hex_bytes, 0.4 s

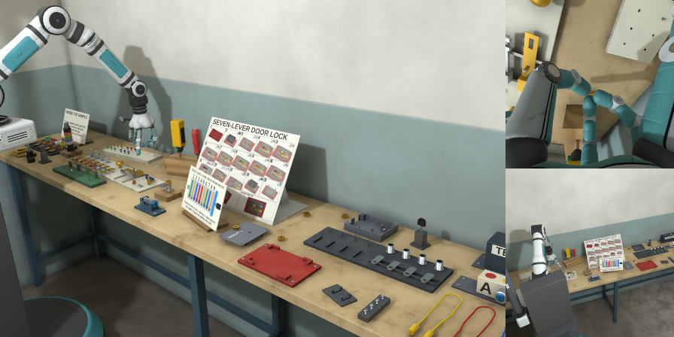R -484 657 2084, 3 100 3, 97 -4 26, 8, tips 0 -12 133, 112 -37 129, 8 10 133, -7 10 132, -113 -36 129. Base. Camera 750, -2 35 94, 100 5 0

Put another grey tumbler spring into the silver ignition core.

C278078B286B7C0952F23800800800800800800800800800800800800800800800800800800
